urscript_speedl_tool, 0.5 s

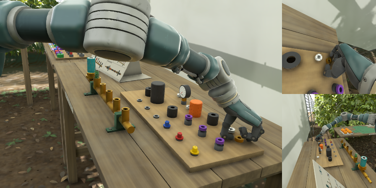R 290 356 611, -1 100 -1, 100 1 -8, 20, tips 17 23 106, 17 72 108, 6 44 74, -10 41 66, -21 39 60. Base. Camera 369, 1 34 94, 100 -4 0

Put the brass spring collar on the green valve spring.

speedl(in_tool([0.000, 0.000, 0.000, 0.00, 0.00, 0.00]), a=5)
rq_move(226)
set_thumb([0.000, 0.010, 0.000])
set_index([0.001, -0.018, 0.000])
set_middle([0.000, 0.000, 0.000])
set_ring([0.000, 0.000, 0.000])
set_little([0.000, 0.000, 0.000])
set_base([0.000, 0.000, 0.000])
